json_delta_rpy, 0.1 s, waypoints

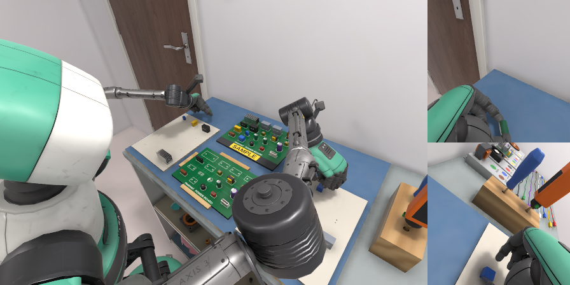R 668 -81 59, 0 -1 -100, 34 -94 0, 21, tips 15 21 124, 15 71 125, 7 44 74, -10 40 66, -21 39 59. L 555 421 66, 56 -16 -82, -27 -96 1, 8, tips 15 -31 125, 15 -64 126, 6 -44 67, -10 -42 59, -22 -40 54. Base. Camera 271 -308 551, 28 71 -64, 89 -44 -10

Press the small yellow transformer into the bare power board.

{"right": {"position": {"x": 0.0, "y": -1.2, "z": 0.4}, "rotation": {"roll": 0.0, "pitch": -0.1, "yaw": -0.3}, "grip": 0.23, "thumb": {"thumb_x": -0.4, "thumb_y": 0.0, "thumb_z": 0.4}, "index": {"index_x": -0.1, "index_y": -0.1, "index_z": 0.0}, "middle": {"middle_x": 0.0, "middle_y": -0.1, "middle_z": -0.9}, "ring": {"ring_x": -0.1, "ring_y": 0.3, "ring_z": -0.4}, "little": {"little_x": 0.5, "little_y": 0.0, "little_z": -0.4}}, "left": {"position": {"x": -85.4, "y": -15.6, "z": -2.0}, "rotation": {"roll": -1.3, "pitch": -3.0, "yaw": -28.4}, "grip": 0.00, "thumb": {"thumb_x": 0.7, "thumb_y": -7.0, "thumb_z": -1.7}, "index": {"index_x": 0.9, "index_y": 7.2, "index_z": -1.7}, "middle": {"middle_x": 0.0, "middle_y": -0.3, "middle_z": -0.2}, "ring": {"ring_x": -0.1, "ring_y": -0.2, "ring_z": -0.3}, "little": {"little_x": 0.2, "little_y": 0.1, "little_z": -0.4}}, "base": {"forward": 0.2, "left": 0.0, "turn_left": 0.0}}
